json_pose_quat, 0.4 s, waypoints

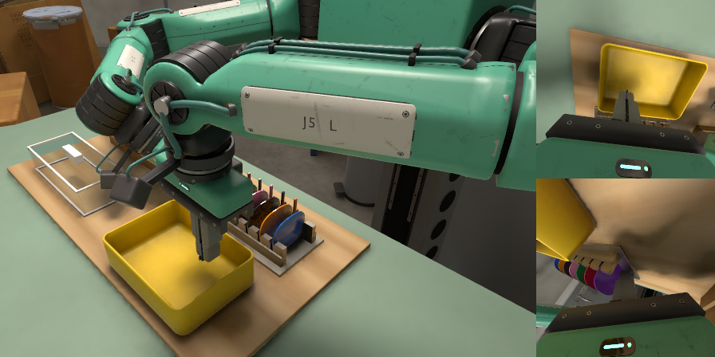R 488 6 891, -57 47 -67, -8 -84 -53, 0. L 584 154 925, 0 -5 -100, 19 -98 5, 3. Camera 732 488 1267, -48 -68 -56, -82 58 0
{"right": {"position": [0.488, 0.006, 0.891], "rotation": [0.274, -0.914, -0.048, 0.296], "gripper": 0.000}, "left": {"position": [0.584, 0.154, 0.925], "rotation": [0.023, 0.995, 0.093, -0.001], "gripper": 0.003}}

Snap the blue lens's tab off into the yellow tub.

{"right": {"position": [0.489, 0.001, 0.874], "rotation": [0.258, -0.920, -0.044, 0.292]}, "left": {"position": [0.586, 0.153, 0.903], "rotation": [0.023, 0.995, 0.092, 0.001], "gripper": 0.000}}
